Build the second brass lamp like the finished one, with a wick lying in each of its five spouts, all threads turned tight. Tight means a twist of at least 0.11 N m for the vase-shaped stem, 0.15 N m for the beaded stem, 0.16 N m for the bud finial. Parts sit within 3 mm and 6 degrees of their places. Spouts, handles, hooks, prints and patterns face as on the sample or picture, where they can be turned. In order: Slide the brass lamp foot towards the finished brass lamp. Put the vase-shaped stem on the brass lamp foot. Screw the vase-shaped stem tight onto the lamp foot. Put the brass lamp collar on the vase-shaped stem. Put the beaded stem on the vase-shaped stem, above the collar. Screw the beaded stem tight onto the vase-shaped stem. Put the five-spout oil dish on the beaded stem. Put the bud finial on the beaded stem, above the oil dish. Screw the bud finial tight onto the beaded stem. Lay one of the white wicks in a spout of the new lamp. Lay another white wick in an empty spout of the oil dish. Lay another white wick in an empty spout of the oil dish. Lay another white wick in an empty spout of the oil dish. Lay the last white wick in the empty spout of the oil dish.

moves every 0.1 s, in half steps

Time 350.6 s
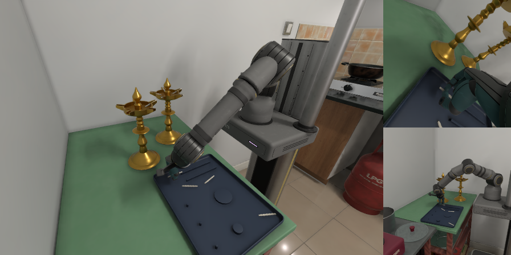C529 R489610365500600500459500591000t515532590i516545591m506537554e555515374

R490442494
R478408486
R465392480
R454382475
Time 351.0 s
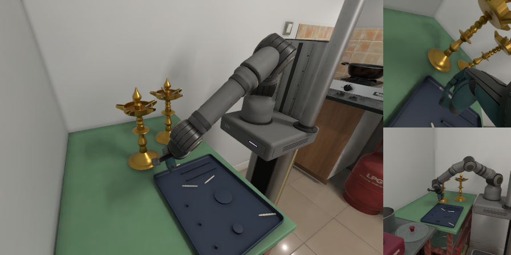C529 R486598363500600500459500591000t515532590i516545591m506537554e556510376

R445380474500498500500
R443384478498490503500
R443392485496480507500
R448404493494470510500
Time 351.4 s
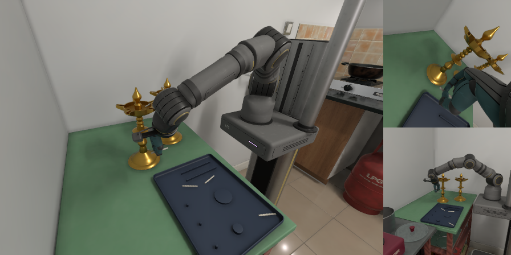C529 R477578359499600499455501589000t515532590i516545591m506537554e553506380

R452414500492462512500
R456424505491458513500
R459430512491456513500
R461434516489456514500
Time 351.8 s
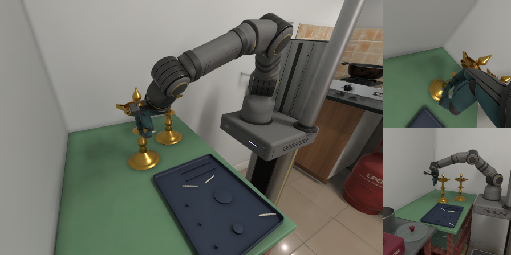C529 R470566359494600494438501578000t515532590i516545591m506537554e555498386

R461436520488454511500
R462440526486454510500
R462442533486456510500
R463446540485456509500
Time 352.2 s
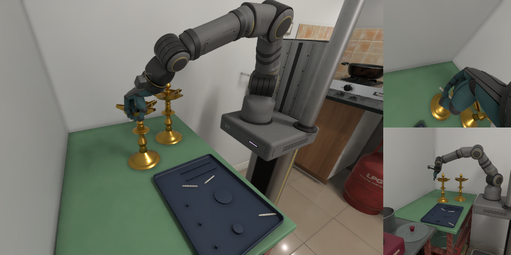C529 R463554362490598483417501556000t515532590i516545591m506537554e557489395

R462448549485456509500
R461456561484456506500
R464468567485458505500
R473492561486464503500
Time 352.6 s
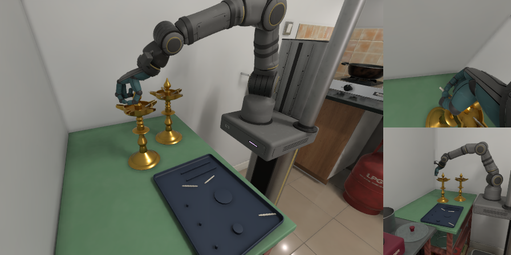C529 R457547371491596472406501533000t515532590i516545591m506537554e556483408

R482514548490472505500
R493520526493482503500
R497514512
hold
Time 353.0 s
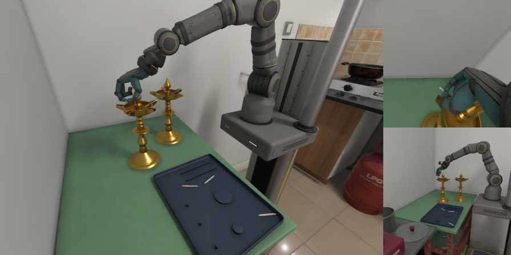C529 R454548377494594466402501520000t515532590i516545591m506537554e554481414

hold
hold
R499512502
R499524502
